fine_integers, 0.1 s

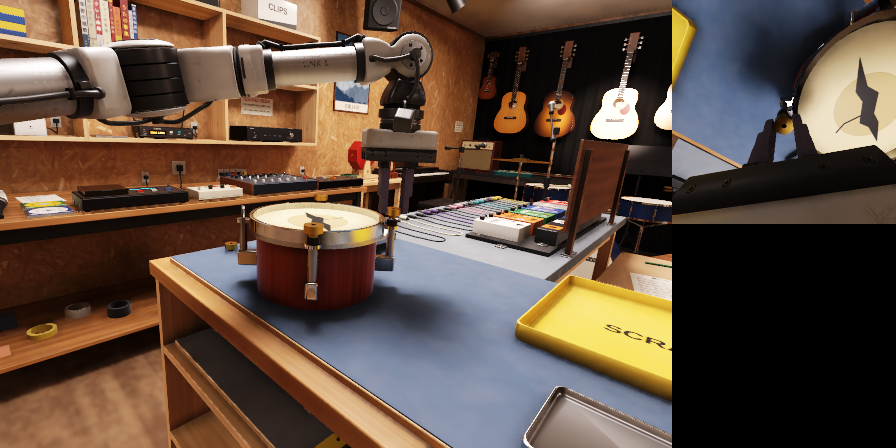R 885 -84 155, 0 0 -100, -78 62 0, 24. Base. Camera 402 -427 263, 69 68 -24, 71 -70 5
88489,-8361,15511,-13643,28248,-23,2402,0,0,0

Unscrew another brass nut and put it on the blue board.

88589,-8255,15508,-20411,23873,-123,9,5,3,1
